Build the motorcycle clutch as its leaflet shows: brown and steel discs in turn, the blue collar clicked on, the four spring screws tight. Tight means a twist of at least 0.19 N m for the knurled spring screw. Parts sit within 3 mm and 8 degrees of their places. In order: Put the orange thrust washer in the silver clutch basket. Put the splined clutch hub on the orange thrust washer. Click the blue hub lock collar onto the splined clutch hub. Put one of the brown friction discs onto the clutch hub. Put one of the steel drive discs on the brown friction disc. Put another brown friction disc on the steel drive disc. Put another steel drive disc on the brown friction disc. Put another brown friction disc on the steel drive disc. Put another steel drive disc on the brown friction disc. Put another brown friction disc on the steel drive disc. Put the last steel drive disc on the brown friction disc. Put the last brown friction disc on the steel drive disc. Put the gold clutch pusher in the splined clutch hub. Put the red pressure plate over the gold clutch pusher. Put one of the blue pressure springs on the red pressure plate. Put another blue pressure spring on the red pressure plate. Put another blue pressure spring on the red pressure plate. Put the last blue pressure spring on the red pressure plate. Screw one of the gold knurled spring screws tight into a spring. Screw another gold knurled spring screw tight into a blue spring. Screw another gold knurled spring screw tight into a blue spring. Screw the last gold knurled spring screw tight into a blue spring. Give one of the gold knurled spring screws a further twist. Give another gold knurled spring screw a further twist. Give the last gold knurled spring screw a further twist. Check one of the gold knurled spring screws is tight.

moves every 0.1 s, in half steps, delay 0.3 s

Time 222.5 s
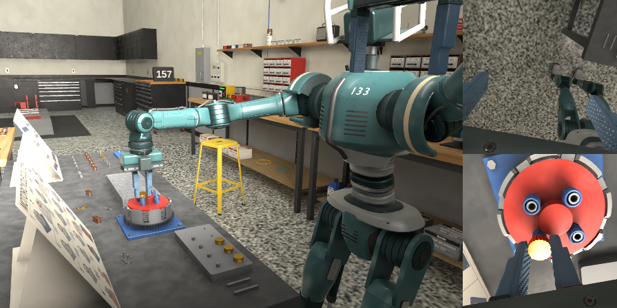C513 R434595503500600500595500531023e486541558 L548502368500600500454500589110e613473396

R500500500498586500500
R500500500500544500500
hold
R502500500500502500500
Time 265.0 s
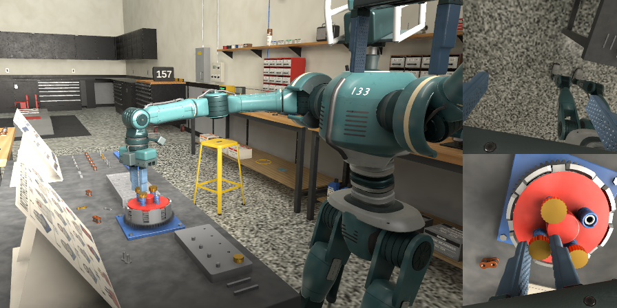C513 R429594513500600500585500447023e485532563 L549502368500600500454500589110e613473396

hold
hold
R500500500500474500500
R500500500500426500500
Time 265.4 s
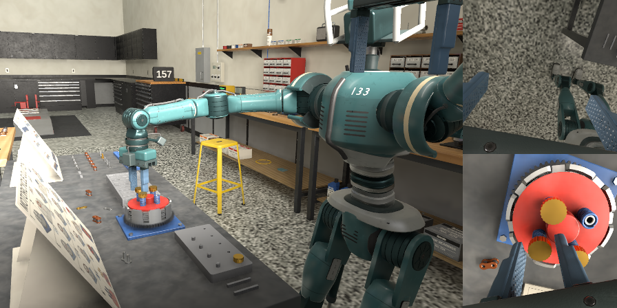C513 R429594513500600500585500447031e485533563 L549502368500600500454500589110e613473396

R500500500500390500500
R500500500500378502500
R500498500500378502500
R500498500500378500500e500494500
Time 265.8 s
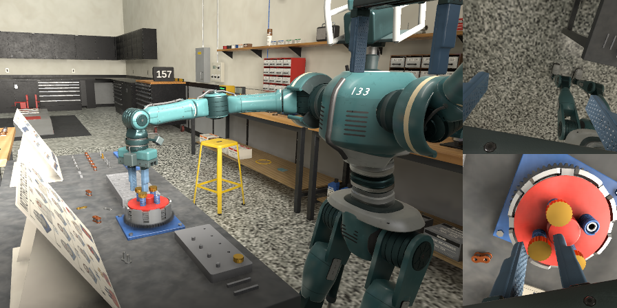C513 R429594513500600500600500490031e485533563 L549502368500600500454500589110e613473396

R500500500500378500500
R500500498500376500500
R500502500500376500500
R500500500500378500500e500496500
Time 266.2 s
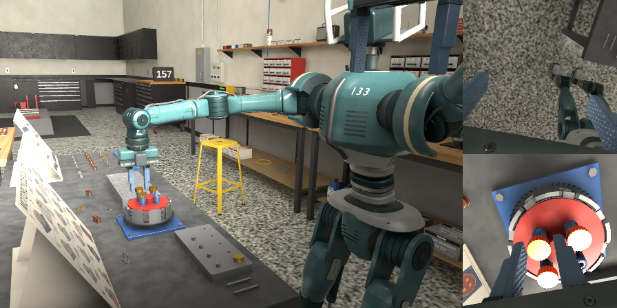C513 R429594513500600500577500563031e485533563 L549502369500600500454500589110e613473396

R500500502502380500500
R500498500502378500500
R500500500500376500500e497496497
R500500500500378500500
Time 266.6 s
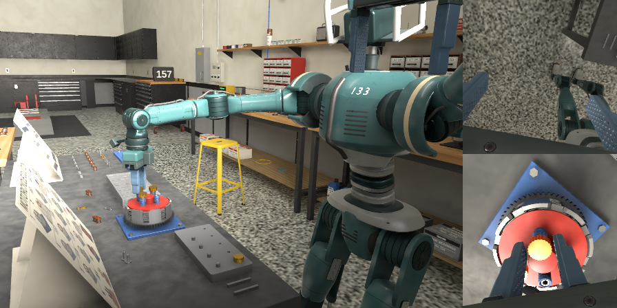C513 R429594513500600500499500600031e485533563 L549502368500600500454500589110e613473396

R500500500500378500500
R500502500500378500500
R500500500500378500500e500498500
R500500500500380500500
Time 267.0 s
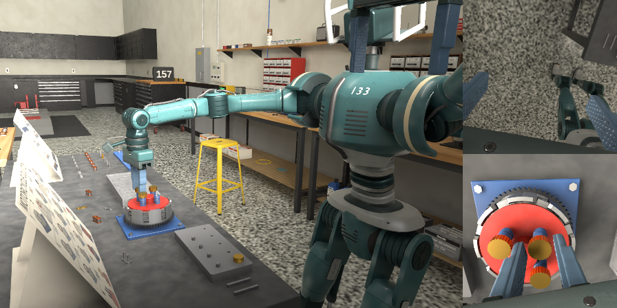C513 R429594513500600501421499561031e485532563 L549502368500600500454500589110e613473396

R500498500500376502500
R500502500500376502500e498494502
R500500500500378500500
R498500500500378500500
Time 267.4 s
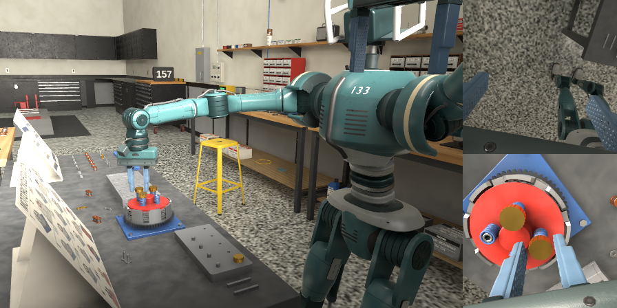C513 R429594513500600500403500477031e485533563 L549502369500600500454500589110e613473396

R500498500500378500500
R500500500500378500500
R500500500500378500500e500494500
R500502500500378500500
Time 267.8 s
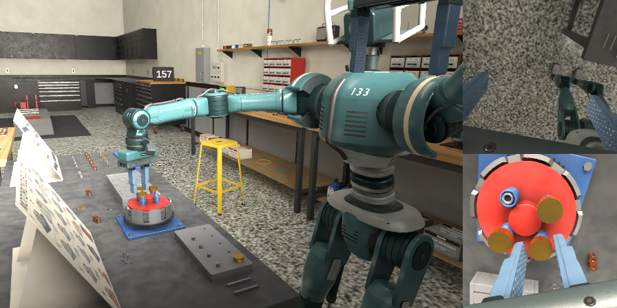C513 R429594513500600500468500405031e485532563 L549502368500600500454500589110e613473396

R500500500500406502500
R500500500500452500500
R500500500500486500500
hold
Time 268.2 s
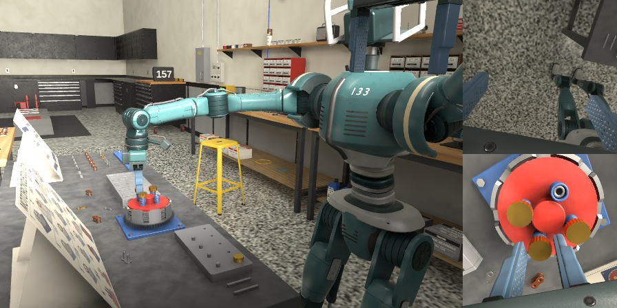C513 R429594513500600500548500412031e485532563 L549502368500600500454500589110e613473396

hold
R498500500500502500469
hold
R500500500500500500500
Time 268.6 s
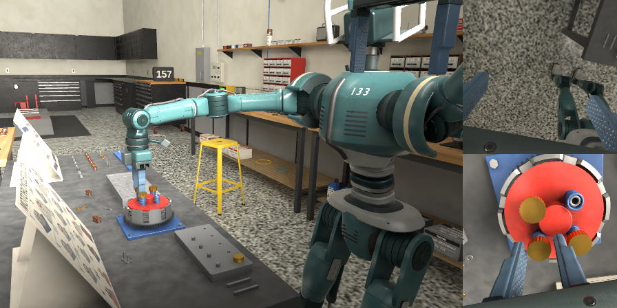C513 R429594513500600500553500416031e485532563 L549502368500600500454500589110e613473396

hold
R500500500500526500500
R500500500500574500500
R500500500500610500500
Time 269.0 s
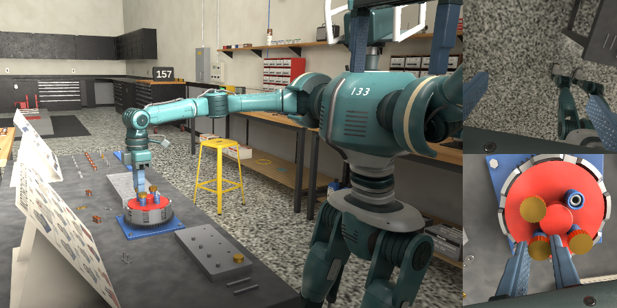C513 R429594513500600500553501415023e485532563 L549502368500600500454500589110e613473396

R500500500500622500500e500498498
R500500500500622500500
R500500500500622500500
R500500500500622500500e503498503
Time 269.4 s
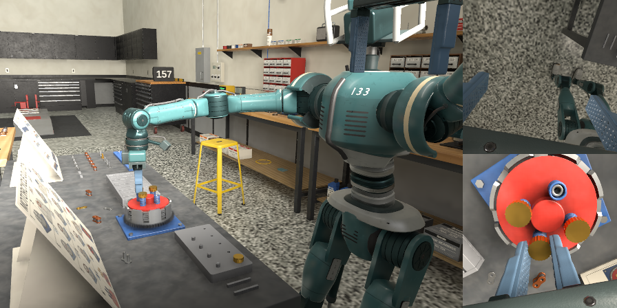C513 R429594513500600501487501401023e485532563 L548502369500600500454500589110e613473396

R500500500500622500500
R500500500500622500500
R500500500498622500500e501498504
R500500500498622500500
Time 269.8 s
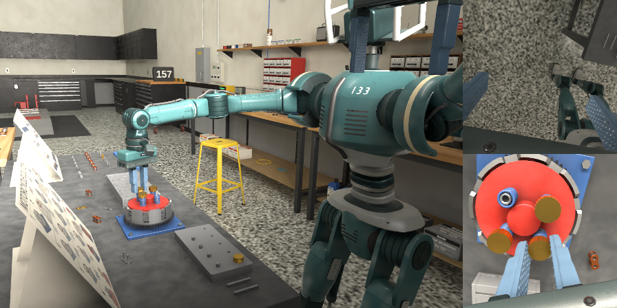C513 R429594513500600501415500448023e485532562 L549502368500600500454500589110e613473396

R500500500500624500500
R500500500500622500500
R500500500500622500500e503498503
R500500500500624500500
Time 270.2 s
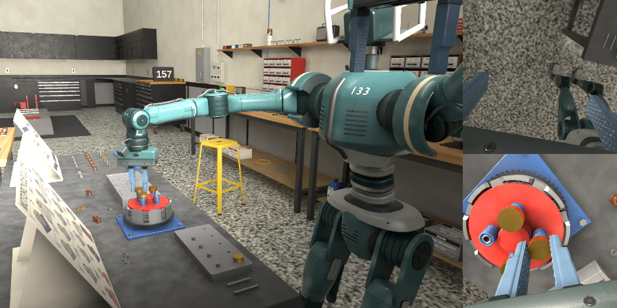C513 R429594513500600501403500523023e485532562 L549502368500600500454500589110e613473396

R500500500500624500500
R500500500500624500500
R500500500500622500500e500498500
R500500500500622500500
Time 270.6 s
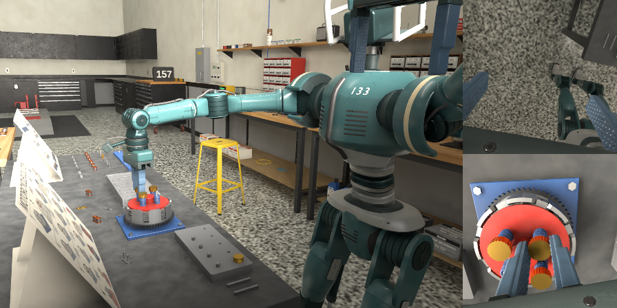C513 R429594513500600501458499591023e485533562 L549502368500600500454500589110e613473396

R500500500500622500500
R500500500500622500500e500498502
R500500500500624500500
R500500500500624500500
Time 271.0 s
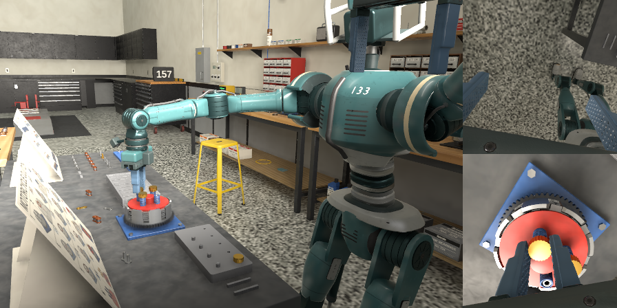C513 R429594513500600501544499590023e485533562 L549502368500600500454500589110e613473396

R500500500500622500500
R500500500500622500500e503498505
R500500500500622500500
R500500500500596500500
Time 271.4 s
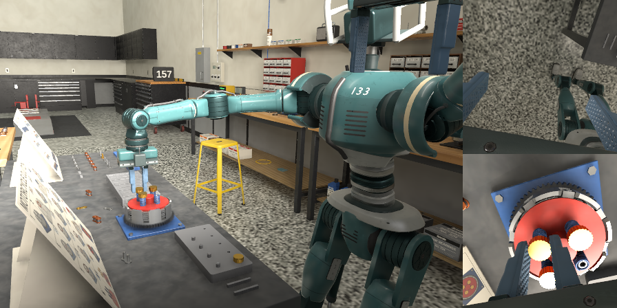C513 R429594513500600500599500510023e485533562 L549502368500600500454500589110e613473396

R500500500500548500500
hold
hold
R500500500500500500514
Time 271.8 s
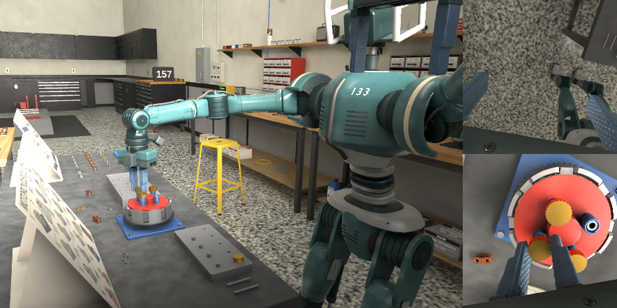C513 R429594513500600500586500448023e485533563 L549502368500600500454500589110e613473396

R500500500500500500508
hold
hold
R500500500500492500500
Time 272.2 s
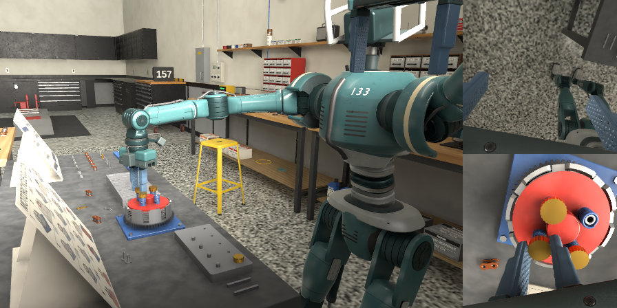C513 R429594513500600500584500446031e485533562 L549502368500600500454500589110e613473396

R500500500500450500500
R500500500500404500500e503494503
R500500500500382500500
R500500500500378500500
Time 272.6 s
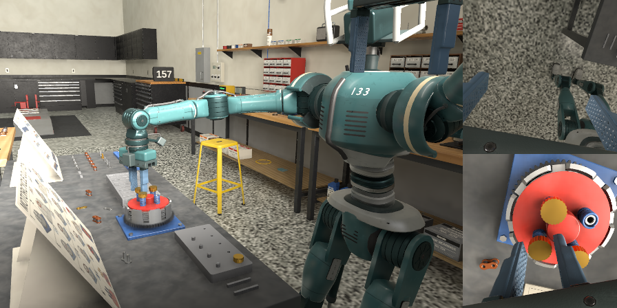C513 R429594513500600500588500452031e485534562 L549502368500600500454500589110e613473396

R500500500500378500500
R500500500500378500500e500496500
R500500500500378500500
R500500500500378500500
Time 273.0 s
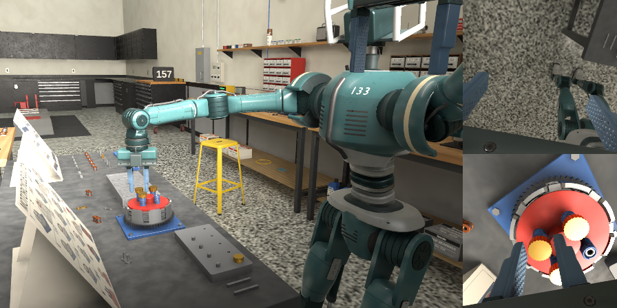C513 R429594513500600500589500545031e485533562 L549502368500600500454500589110e613473396

R500500500500376500500
R500500500500376500500e500496500
R502500500500378500500
R500498500500378500500
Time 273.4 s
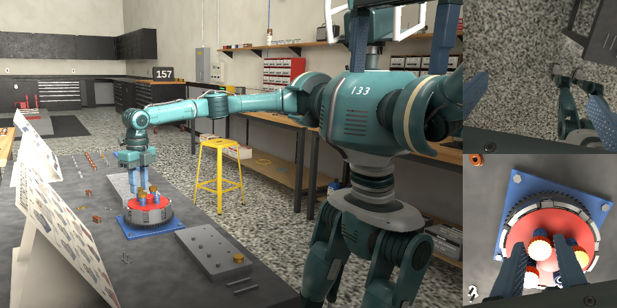C513 R429594513500600500532500595031e485533562 L549502368500600500454500589110e613473396

R500500500500376500500
R500500500500378500500e500494500
R500500500500376502500
R500500500500378502500
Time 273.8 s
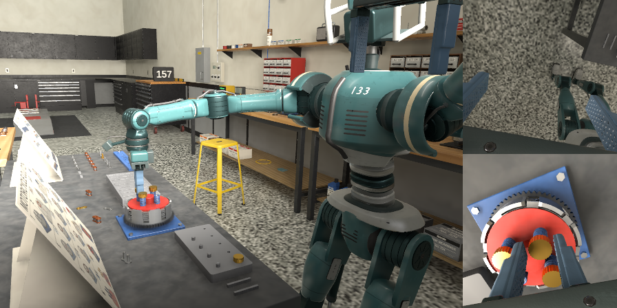C513 R429594513500600500446500584031e485533562 L549502368500600500454500589110e613473396

R500502500500378500500
R500500500502378500500e500494498
R500500500500378500500
R500498500500378500500
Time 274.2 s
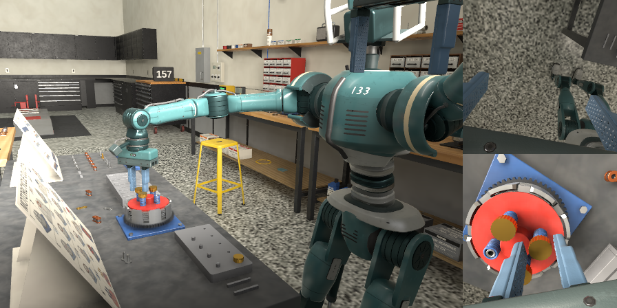C513 R429594513500600500400500509031e485533563 L549502368500600500454500589110e613473396

R500500502500378500500
R500500500500378502500e501496504
R500502500500378502500
R500500500500378500500
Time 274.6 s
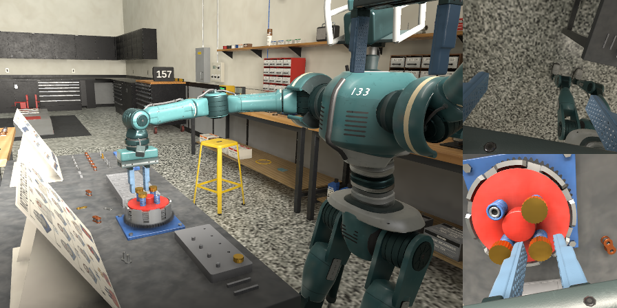C513 R429594513500600501430500428031e485532563 L549502368500600500454500589110e613473396

R500502500500378500500
R498500500500386500500e500494500
R500500500500426500500
R500498498500472500500
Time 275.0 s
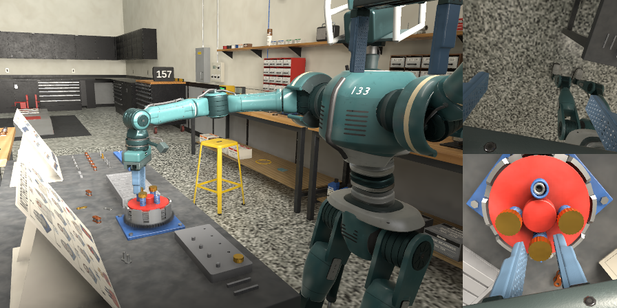C513 R429594513500600500512500401031e485533563 L549502368500600500454500589110e613473396

hold
hold
R500500500500502500469
hold
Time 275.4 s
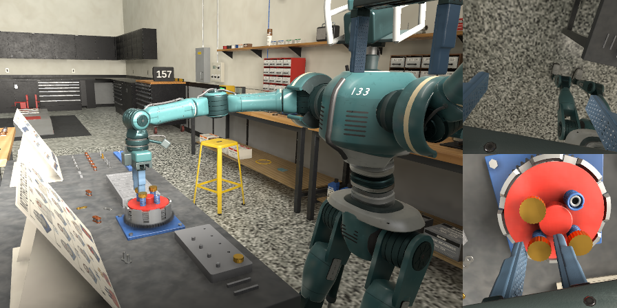C513 R429594513500600500554500416031e485532563 L549502368500600500454500589110e613473396

R500500500500500500500
hold
R500500500500508500500
R500500500500550500500
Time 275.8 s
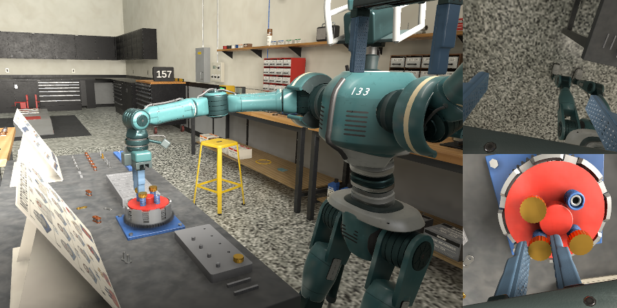C513 R429594513500600500553500415024e485532563 L548502369500600500454500589110e613473396

R500500500500594500500
R500500500500616500500
R500500500500622500500e500500498
R500500500500624500500
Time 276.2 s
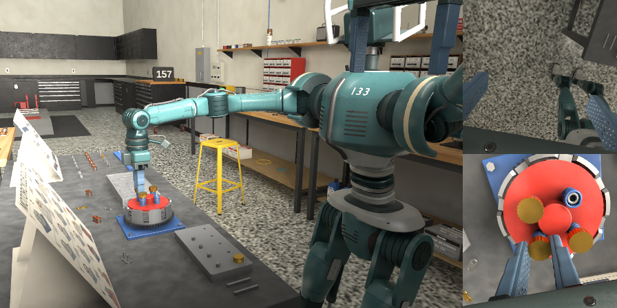C513 R429594513500600500521501402023e485532563 L549502368500600500454500589110e613473396

R500500500500622500500
R500500500500622500500e503498503
R500500500500624500500
R500500500500624500500
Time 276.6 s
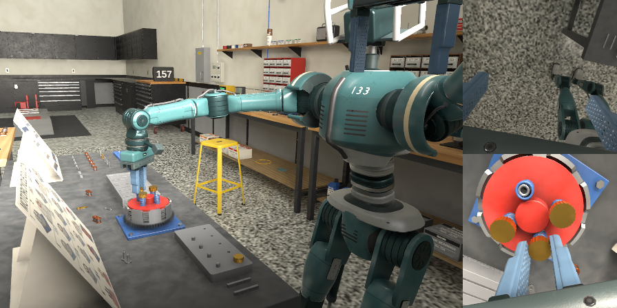C513 R429594513500600501446500416023e485533562 L549502369500600500454500589110e613473396

R500500500500622500500e502500502
R500500500500622500500
R500500500500624500500
R500500500500622500500e500496500
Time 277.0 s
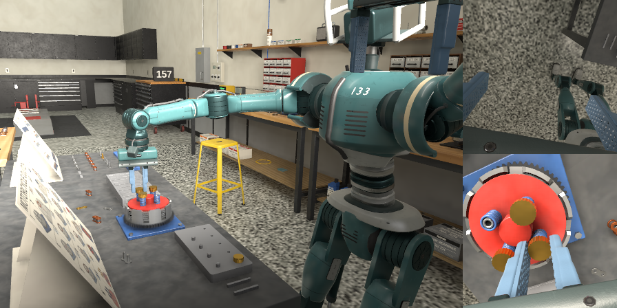C513 R429594513500600501400500500023e485533562 L548502368500600500454500589110e613473396

R500500500500622500500
R500500500500622500500
R500500500500622500500
R500500500500622500500
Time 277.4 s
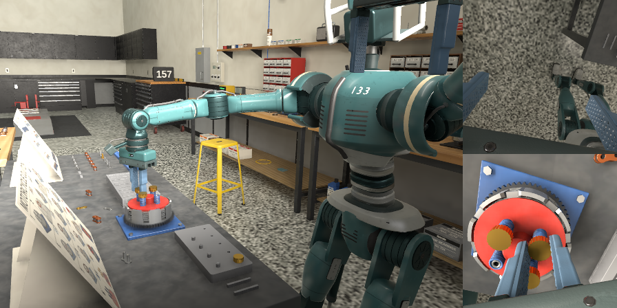C513 R429594513500600501430499571023e485532562 L549502368500600500454500589110e613473396

R500500500500622500500e503496505
R500500500500624500500
R500500500500624500500
R502500500500622500500
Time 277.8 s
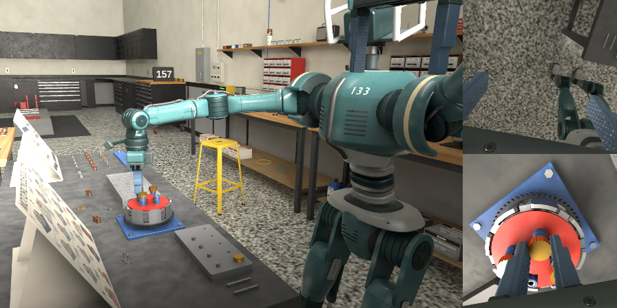C513 R429594513500600501512499599023e485533562 L549502368500600500454500589110e613473396

R502500500500622500500e501496504
R500500500500622500500
R500500500500622500500
R500500500500622500500
